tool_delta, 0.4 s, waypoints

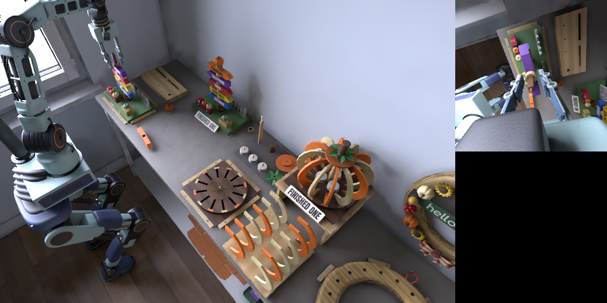R -518 801 1167, 0 100 1, 77 -1 64, 39. Base. Camera 1053, -1 78 62, 100 1 0

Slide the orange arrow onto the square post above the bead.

R489497457500500501500 B500500500
